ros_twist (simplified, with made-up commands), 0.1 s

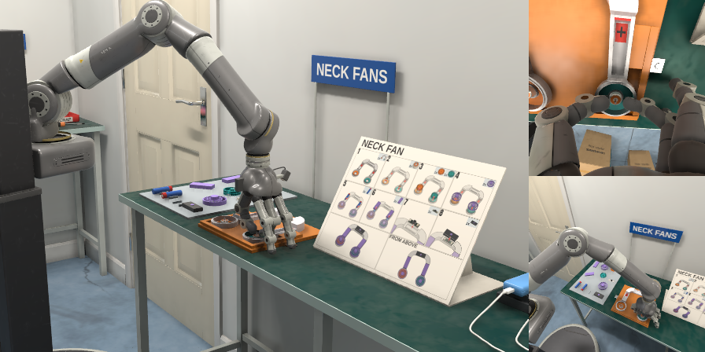R 256 -593 827, 0 0 -100, -22 -98 0, 21, tips 0 -24 158, 30 96 175, 0 21 160, -30 96 175. Camera -985 -1645 1378, 75 62 -24, 64 -77 1

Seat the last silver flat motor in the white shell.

twist: {linear: {x: 0.003, y: 0.002, z: 0.034}, angular: {x: 0.00, y: 0.00, z: 0.00}}
gripper: {position: 0.025}
thumb: {thumb_x: 0.000, thumb_y: 0.000, thumb_z: 0.000}
index: {index_x: 0.000, index_y: 0.000, index_z: 0.000}
middle: {middle_x: 0.000, middle_y: 0.000, middle_z: 0.000}
ring: {ring_x: 0.000, ring_y: 0.000, ring_z: 0.000}
